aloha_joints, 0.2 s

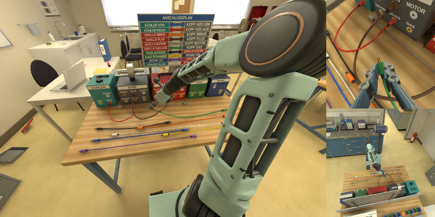R joints 45 20 49 114 27 35 -79, 534 117 100, 31 50 -81, 85 -52 1, 14. Torso joints 252. Base. Head -9 41. Camera 3 122 546, 74 -11 -66, -15 -99 0
[0.787, 0.353, 0.862, 1.995, 0.466, 0.610, -1.373, 0.10, 0.252, 0.000, 0.000, 0.000, -0.151, 0.720]

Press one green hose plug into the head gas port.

[0.697, 0.285, 0.810, 2.013, 0.470, 0.530, -1.183, 0.00, 0.252, 0.000, 0.000, 0.000, -0.148, 0.720]
